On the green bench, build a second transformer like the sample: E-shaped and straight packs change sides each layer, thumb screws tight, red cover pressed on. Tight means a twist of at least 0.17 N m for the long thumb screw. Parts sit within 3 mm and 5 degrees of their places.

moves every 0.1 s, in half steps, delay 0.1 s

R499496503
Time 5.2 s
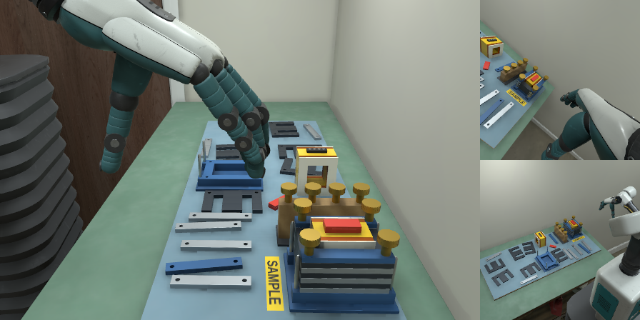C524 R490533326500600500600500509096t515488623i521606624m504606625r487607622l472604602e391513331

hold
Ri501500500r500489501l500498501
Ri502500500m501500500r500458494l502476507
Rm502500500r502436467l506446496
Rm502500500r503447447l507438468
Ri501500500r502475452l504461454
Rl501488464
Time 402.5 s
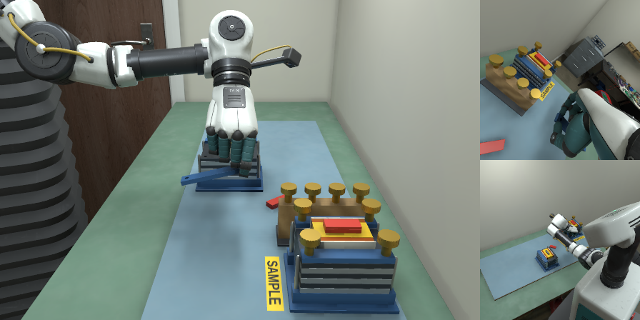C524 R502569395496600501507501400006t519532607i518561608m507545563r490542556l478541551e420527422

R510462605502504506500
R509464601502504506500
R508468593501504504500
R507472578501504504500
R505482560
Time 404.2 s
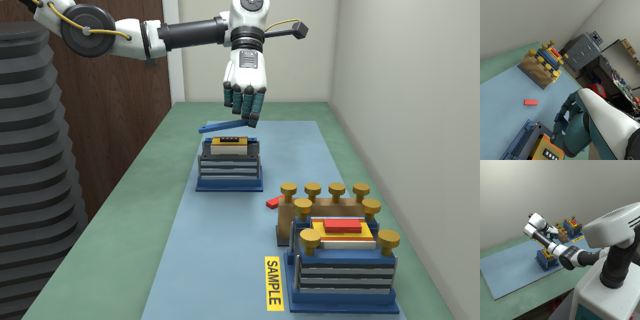C524 R506562427491600504503504400006t519532607i518561608m507545563r490542556l478541551e429520446

R497520510
R498526505500498500500t500520488i504480487r500501500
R497528503500498500500
R497528503
R497528503
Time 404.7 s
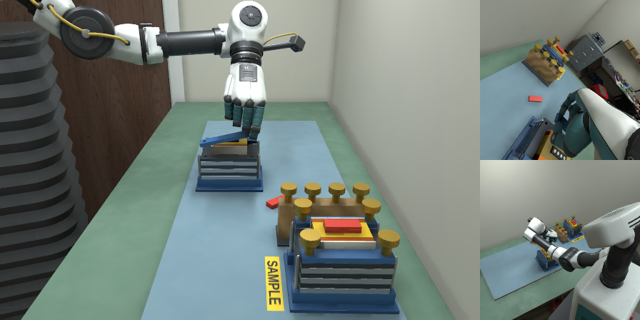C524 R506569429491600503506504400006t518532607i519561609m507545563r490543556l478541551e428521447

R497526503
R497522503500506500500
R499516503498512501500
R499512503498514501500
R497510503498514501500
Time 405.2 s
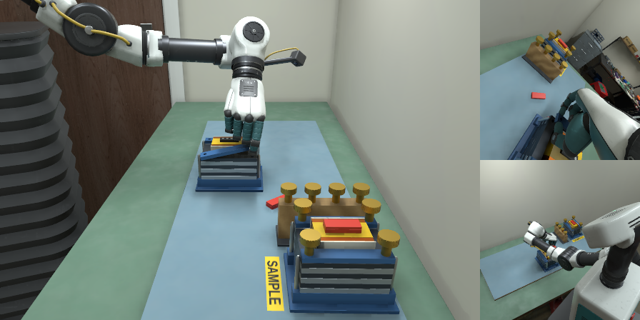C524 R506576429491600503501503400006t517532607i519561609m507545563r490543556l478541551e429519449

R497506503500510500500
hold
hold
hold
R496498501500502500500
R496500501500508500500
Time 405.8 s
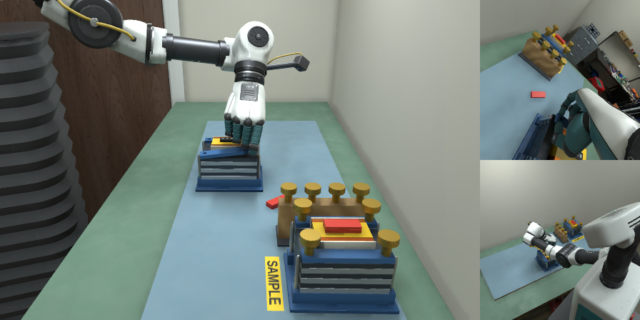C524 R506578429491600503495503400005t517532606i519561609m507545563r490543556l478541551e431516450

R499504503497514499500
R499504503497516499500t503519489i503480486
R497504503500512500500
R496502501500506500500
R494504502
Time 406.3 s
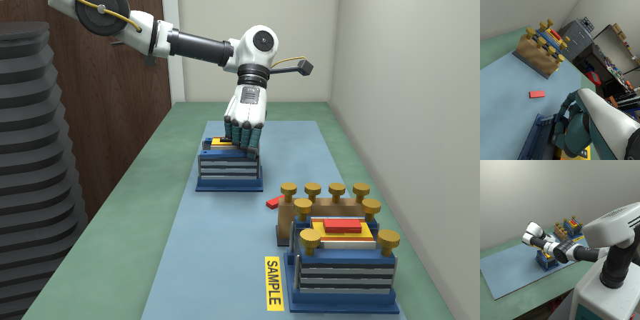C524 R506580429491600504485502401005t516532607i519561609m507545563r490543556l478541551e436509452

R495504504
R496494501
hold
hold
hold
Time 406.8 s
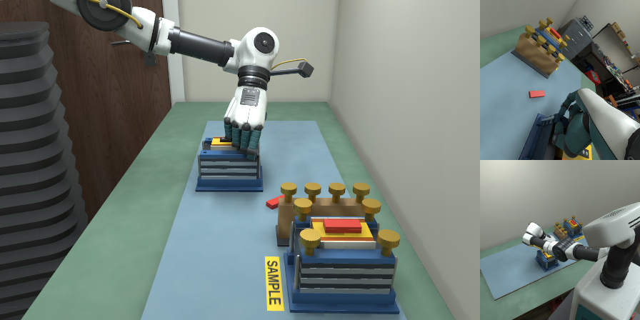C524 R506580429491600503485502401005t516532607i519561609m507545563r490543556l478541551e436508452

Rt505519488
hold
R495496504t505517490i503482488
Rt502508496i501491495
Rt500499500i500501500
Rt500497500i501502500
Rt499495502i500504500
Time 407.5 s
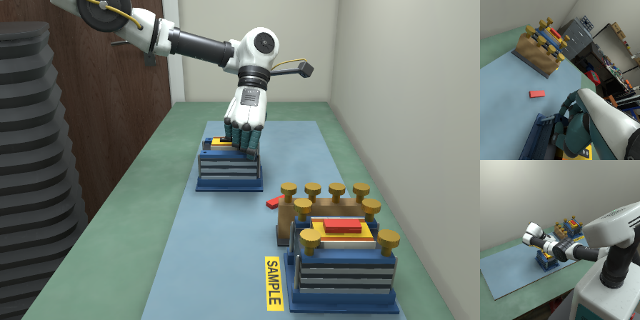C524 R506580430491600503485502401006t516532607i519562609m507545563r490543556l478541551e436508452

Rt500496500i500504500
Rt500498500
Ri499502500m500499504r500499502l500499502
Rt501500499i499500499m500499506r500498506l501498505
R497486499m500500507r500499504l500499504
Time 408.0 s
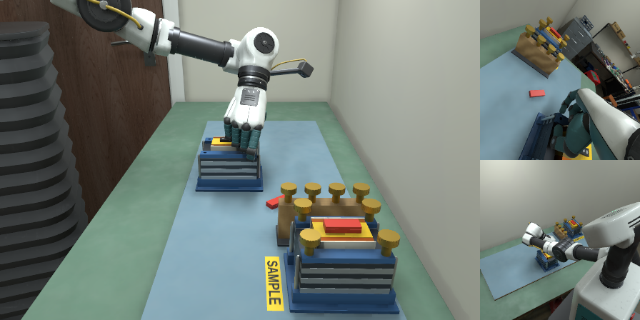C524 R506580430491600503485502401013t516527607i519566609m507544563r490543556l478541551e436508452

R496472499m500500506r500497504
R496472501m500500505r500498504l500500502
Rm500500504
R496492501
Rr500501502l501500502
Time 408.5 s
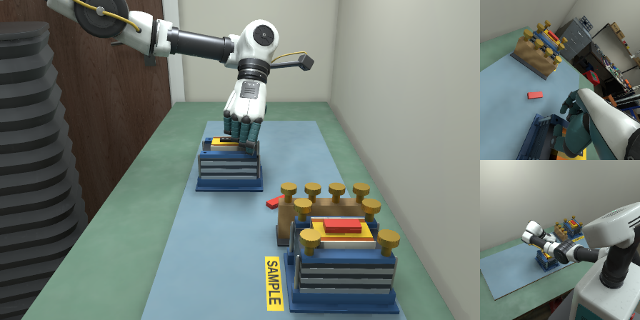C524 R506577430492600503485502401012t517527606i518566608m507544573r490539564l478540557e435511451

hold
hold
Rt500500501i499500501l500500501
Rt501497505i498506508
Rt501485515i497519516
Rt500472517i498532515
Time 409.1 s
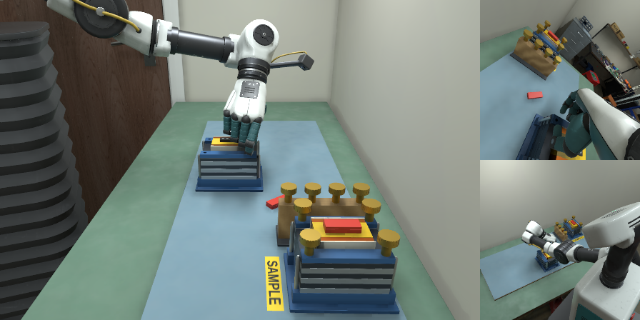C524 R506577430492600503485502401016t517526609i516569613m507544574r490540566l478540559e435511451

Rt500466511i499532507
Rt500474503l501499501
Rt498485499
hold
hold
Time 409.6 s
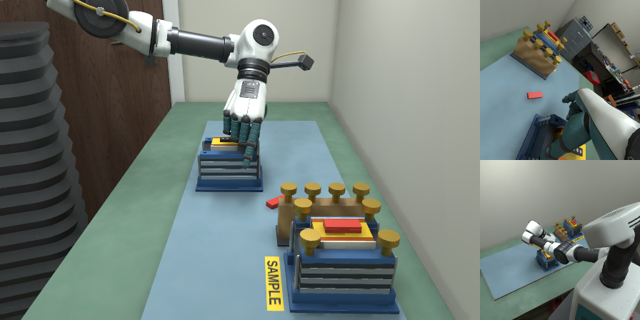C524 R506577430491600503485502401071t517488623i515605624m507544574r490540566l479539560e435511451

R497474499t499513501i501493501
R501454491499494498500t499512501i500489501
R510448462499482496500t499514501i500486501
R519460429499468496500t500512500i500487500
R528474401498458494500t500513500i500486500
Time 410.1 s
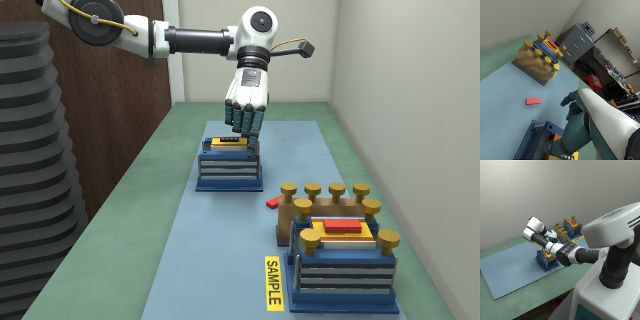C524 R508569423493600502496502400049t515503625i515590625m507544574r490540566l479539560e432516446

R533484390500454494500t500513500i500487500
R534490388500452494500t500512500i500487500
R533492392499454492500t500510500i500495500
R530492400499458492500t500502500i500495500
R524494415500464494500t500501500
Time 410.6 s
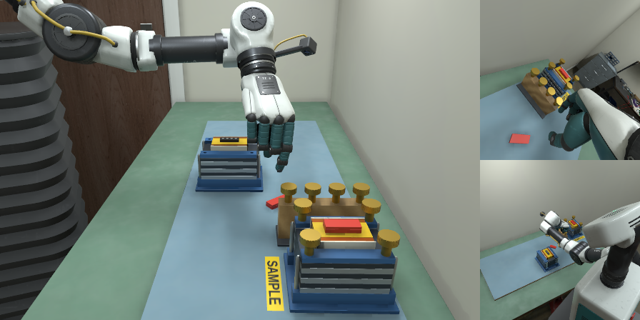C524 R516567398497600500531501405025t515519625i515575625m507544574r490540566l479539560e429520431

R519498436501474496500t500501500i500496500
R512504457501482496500t501515497i502486497m500500498r500500498l500501498
R505502479t501506499i501495499m500499500r500500499l500500499
Rt500499500i500503500r500500501l500501500
Ri499508502r500500501l500500501
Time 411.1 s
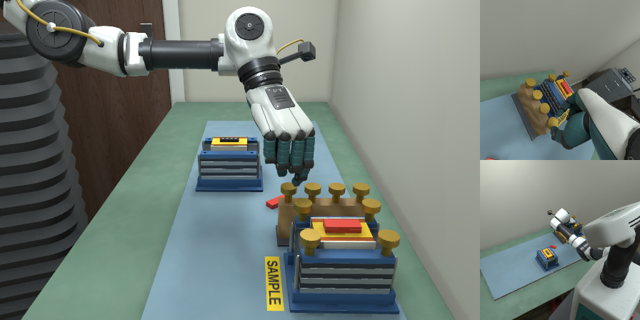C524 R521568386500600500547500412014t516526623i516567624m507543573r490540565l479539559e428519420

Rr500500501
hold
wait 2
R497506503500498500500
R497514503
R495520504
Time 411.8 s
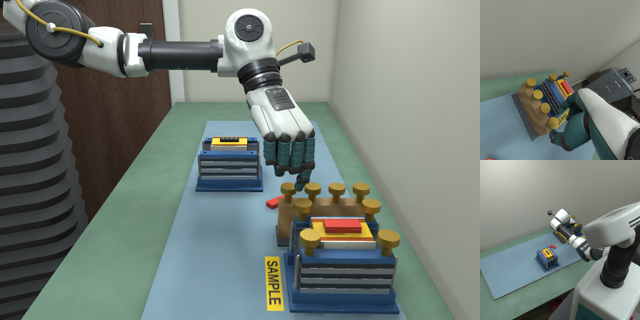C524 R521569386500600500548500412022t515521624i515573626m507543574r490540566l478539560e428519421

R497520503
R496512501
hold
hold
R496496501t500506500i500494500
Rt500502500i500497500
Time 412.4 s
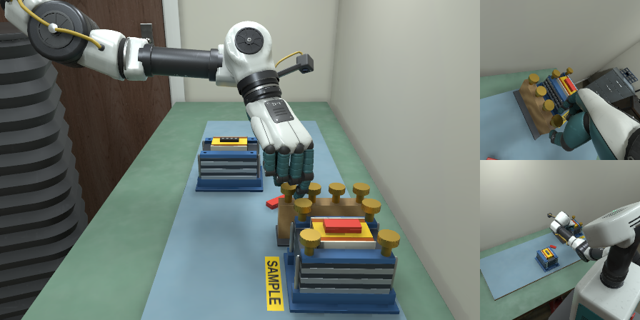C524 R520573386500600500548500412022t515521624i515573626m507543574r490540566l478539560e428519421

Rt500507499i500493499m500501499r500500499l500500499
Rt500504500i500494500m500501501r500501500l501500500
Ri500495500r500500501
Ri500496500r500500501
Rt500499500i500498499
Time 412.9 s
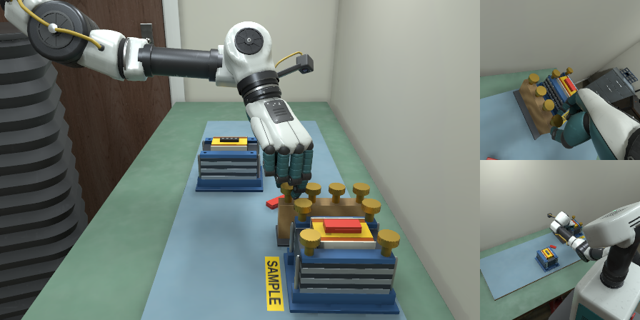C524 R520573386500600500548500412012t515527624i515565626m507544574r490540566l479539559e428519422

Rt501505499i501493498m500500499r500500498l500500499
Rt501512497i502488497m500500497r500500497l500500497
Rt501515496i502487496
Rm500500497r500500497
Ri502486496m500500497r500500497l501500498
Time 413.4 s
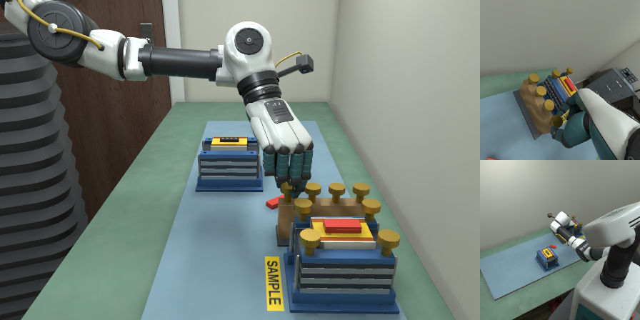C524 R520573386500600500548500412010t515528624i516563625m507544572r490540564l479539557e428519422

Rm500500497l501501498
Rt501509498i501491498m500500497r500500497l501501498
Rt501505499i500494499m500500497r500500497l500500498
Rm500500497l500500498
R496486501m500500497r500501498
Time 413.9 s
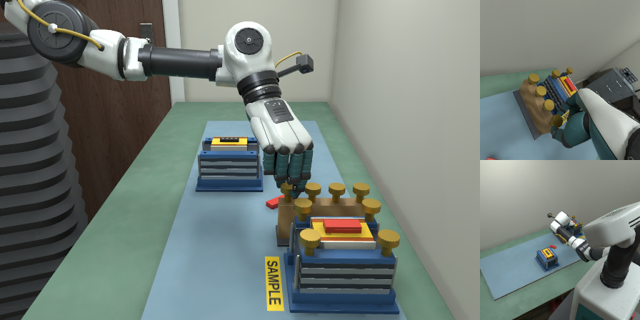C524 R520573386500600500548500412010t515529624i515564626m507544568r490540560l479540554e428519422

R498470501l500501499
R498450501
R496432501
R496420501
R496412501t500507498i501492497r499501499
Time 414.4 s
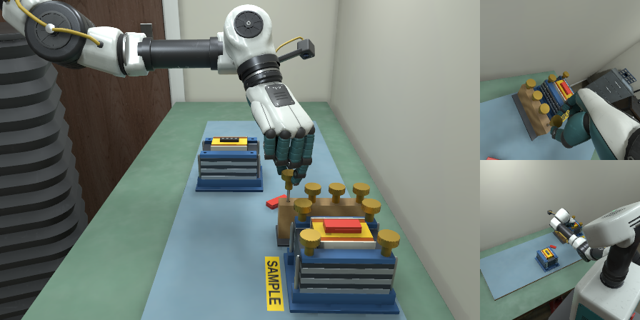C524 R521565386500600500548500412011t515528624i515564626m507544565r490541558l479541553e428519420

R498414501t500509498i501491497m500501499l500501499
R496426501t501511498i502490497
R496446501t501513497i502489497m500501498r500501499
R498470501t501514496i502488496r500501499l500500499
Ri502486496
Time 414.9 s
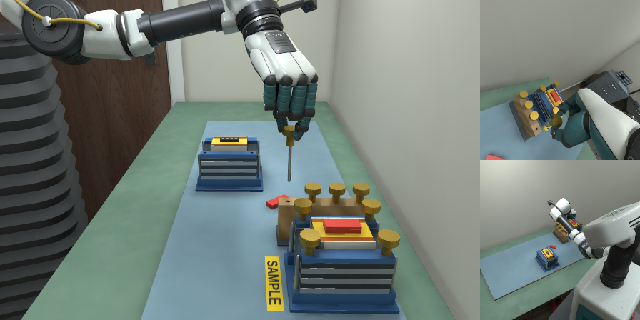C524 R520548386500600500548500412011t515528624i516563625m507545564r490542557l478542552e429516417

Rr500501499
hold
B500501501
B496507511
B490517528
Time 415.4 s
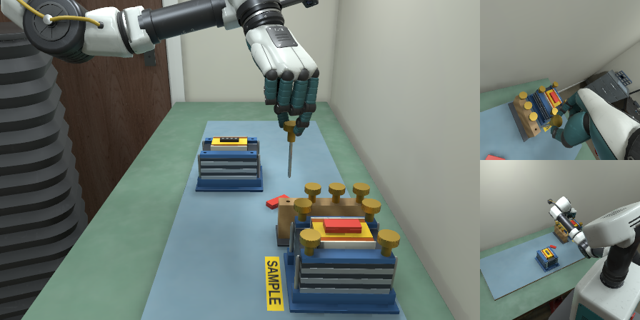C524 R521547386500600500548500412010t515529624i515563625m507545563r490543556l478542551e429516417

B484527543
B482531550
B483529546
B489521533
R504504488 B495509515
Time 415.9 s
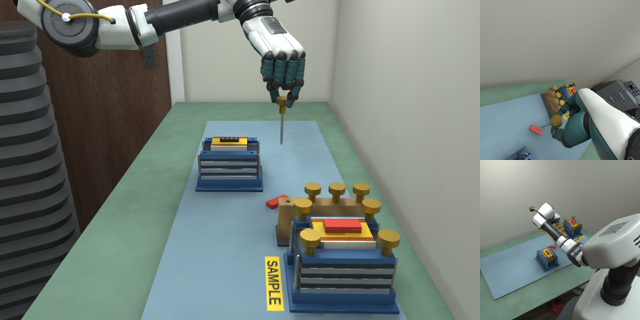C524 R520546423500600499560499420010t515529624i515563625m507545563r490543556l478542551e426516439

hold
hold
hold
hold
hold
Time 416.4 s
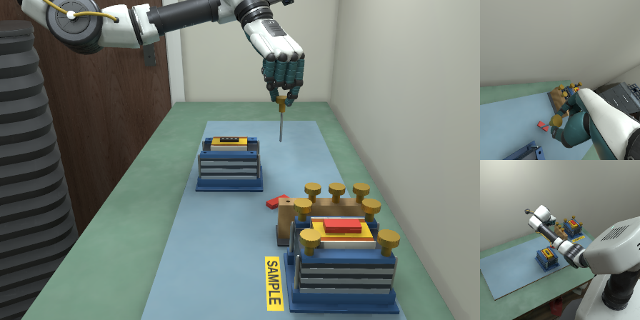C524 R521548426499600500562501422010t515529624i515563625m507545563r490543556l478542551e425516442

hold
hold
hold
hold
hold
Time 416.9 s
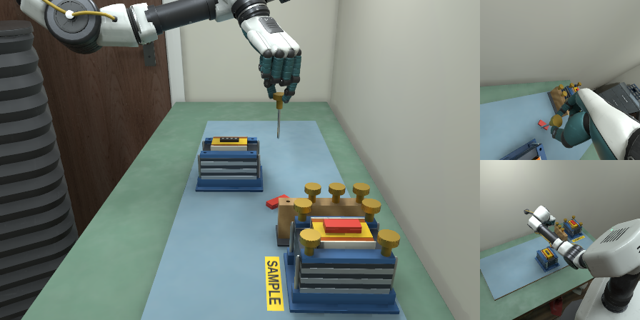C524 R520547427500600500562500422010t515529624i515563625m507545563r490543556l478542551e425516443

R466494519500486500500
R435494538500472500500
R410496552500462500500
R402494557500456500500
R395496562500452500500
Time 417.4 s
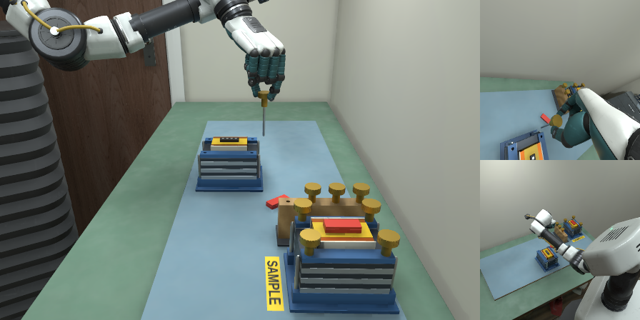C524 R511547433500600500573500432010t515529624i515563625m507545563r490543556l478542551e416524436

R395498562501452502500
R403504556501456502500
R418510549503462501500
R445522535503472501500
R469532520501480502500
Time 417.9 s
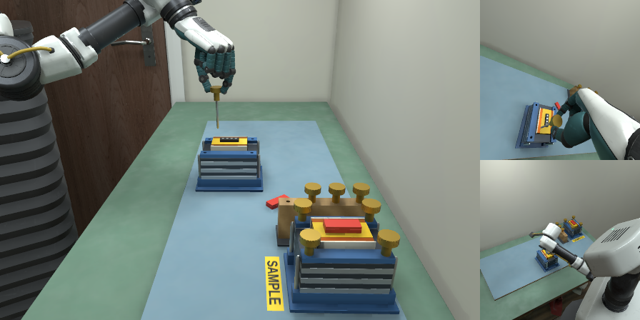C524 R486549447501600500594499465010t515529624i515563625m507545563r490543556l478542551e395535424

R486526509
hold
hold
hold
R499496503
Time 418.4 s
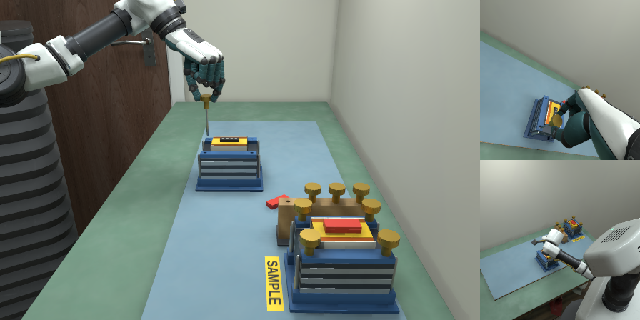C524 R483553449500600500596500471010t515529624i515563625m507545563r490543556l478542551e393536423

hold
hold
hold
hold
R501498504
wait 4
R501500502
R503502501
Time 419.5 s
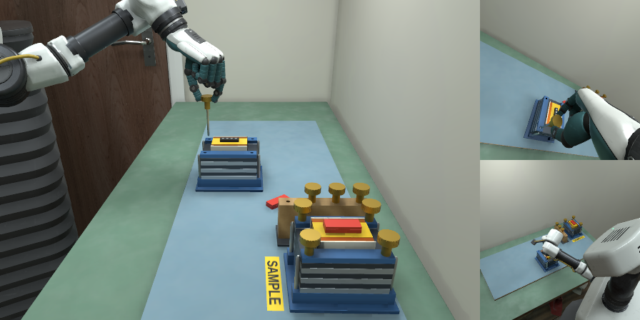C524 R484553449500600500596500471010t515529624i515563625m507545563r490543556l478542551e393536424

R503504501
R503504501
R501506502
R499506503
R496506501
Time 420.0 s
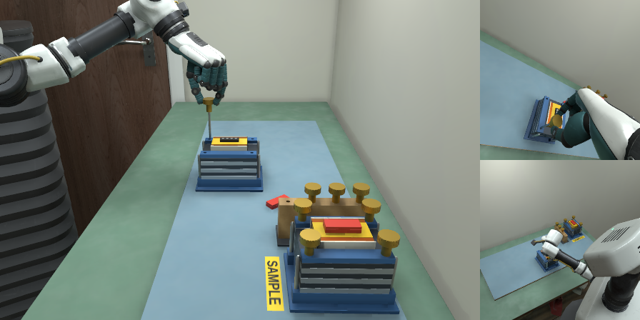C524 R485555449500600500596500471010t515529624i515563625m507545563r490543556l478542551e393536424

R498506501
R498506501
R499506503
R497508503
R496508501
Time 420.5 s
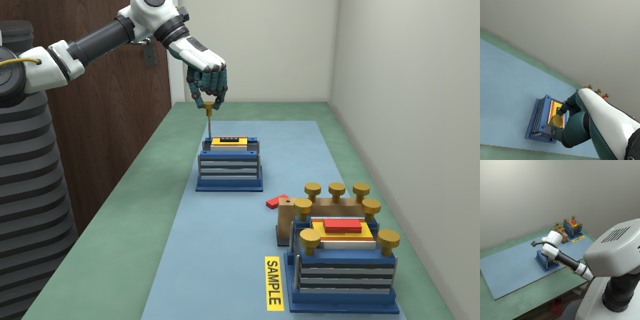C524 R485557449500600500596500471010t515529624i515563625m507545563r490543556l478542551e392537425

R498508501
R498506501
R499506503
R497506503
hold
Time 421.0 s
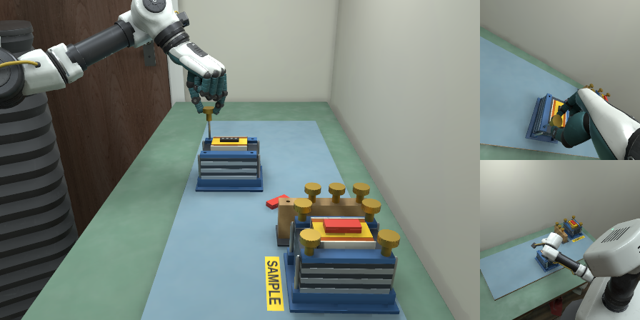C524 R484560449500600500596500471010t515529624i515563625m507545563r490543556l478542551e391537425

hold
hold
R498510501
R498522501502498499500
R498530501
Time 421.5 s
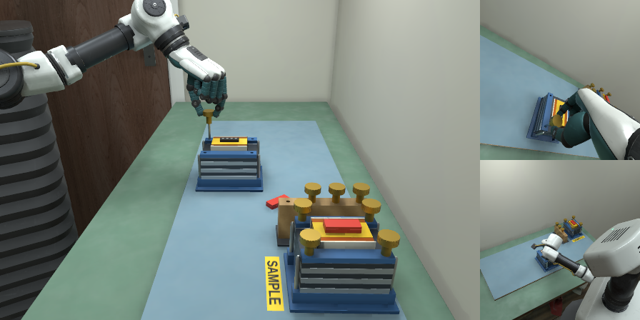C524 R484562449500600500596500471010t515529624i515563625m507545563r490543556l478542551e390538425

R500526500
R499516503
R499506503
hold
hold
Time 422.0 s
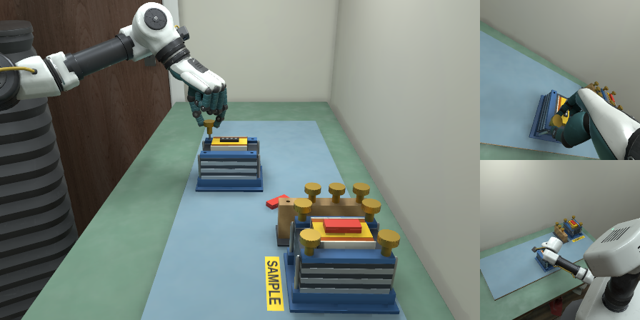C524 R484567449500600501596500472010t515529624i515563625m507545563r490543556l478542551e388539426

hold
R498498501
R498502501
R498506501498502501500
R499508503
R499508503
R499510503
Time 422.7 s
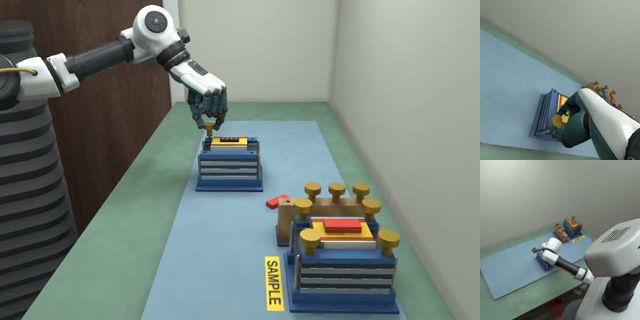C524 R484569449500600500596500471010t515529624i515563625m507545563r490543556l478542551e388539427

R499506503t503514496i502487496
hold
R501498502
hold
hold
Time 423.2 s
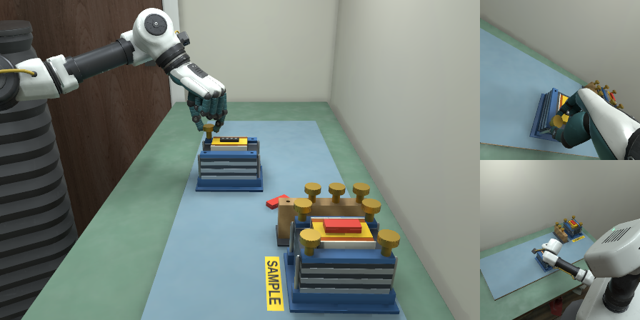C524 R484570449500600500596500471011t515528624i515563625m507545563r490543556l478542551e387539427

R499498503
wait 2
Rt501509498i502491498m500500501r500500501l500500501
Rt500497500i500503500m500500502r500499502
Rt499495500i501505500m500500503l500499502
Rt494497500i506503500m500500503r500499502l501499502
Rt488501500i511499500r500500502l501499502
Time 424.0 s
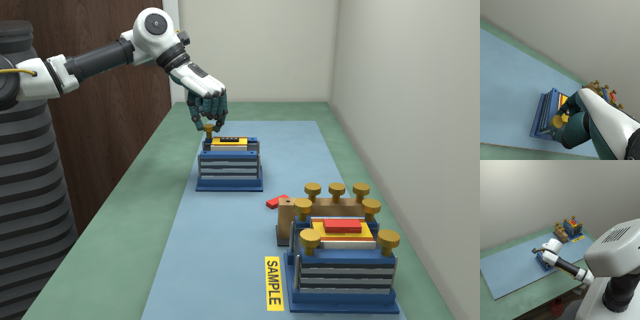C524 R484570449500600500596500471014t515526624i516565625m507545565r490542558l478541552e387539427

Rt485506500i514494500m500500502r500500502
R499496503t489508500i510492500r500500502l500500501
Rt498510500i503491499m500500502l500500501
Rt507513499i495487497l500500501
Rt512515498i492485495r500500501
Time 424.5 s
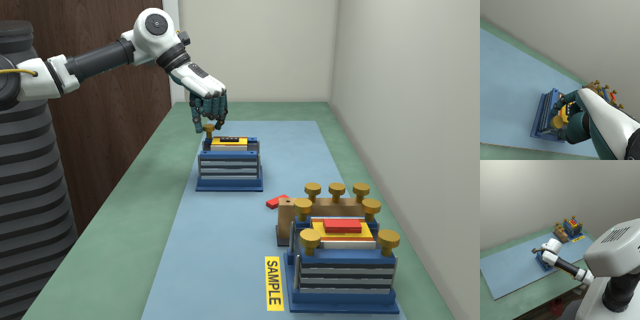C524 R484570449500600500596500471005t499532624i531559626m507545568r490542560l478541554e387539427

Rt513509499i493489496
hold
Rt513509498i493490495l500500501
Rt513510497m500500501
Rt514511496i494489494
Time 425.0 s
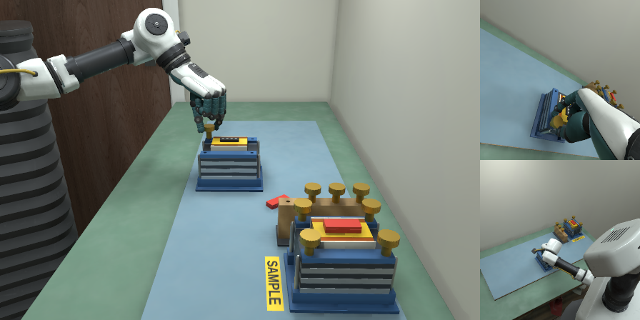C524 R484570449500600500596500471003t503533625i527557625m507545569r490542561l478540555e387539427

Rt514513496i494488495
Rt513514495i494487495l501500500
Rt512515495
Rt510517495r500500501
Rt505500500i498501500
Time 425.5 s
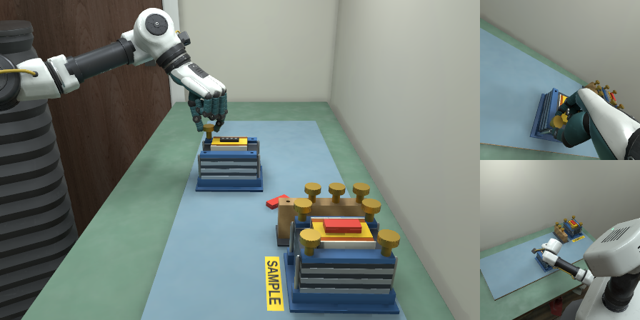C524 R484570449500600500596500471010t512528624i517562626m507545569r490542562l478540556e387539427

Rt502497500i498505500
Rt501496500i499505500
Rt497497499i503503499
Rt490500500i509500500
Rt485505500i514496500
